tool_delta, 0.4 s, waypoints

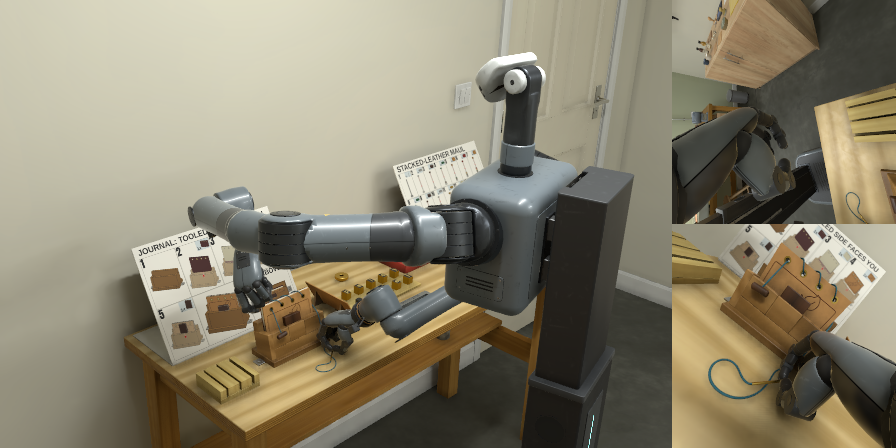R -3 1053 1662, -14 99 6, -74 -15 65, 0, tips 17 38 107, 24 49 109, 6 44 68, -13 41 61. L -151 812 1472, 46 86 22, 13 -32 94, 5, tips 18 -31 107, 25 -62 109, 6 -44 75, -13 -40 67. Base. Camera 1058, 0 39 92, 100 -1 0

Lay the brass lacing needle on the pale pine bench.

R500499504t502504499i499495496m500500499r500500499 L500501500500500500501t500500500i500500500m500500499r500500499 B500500501
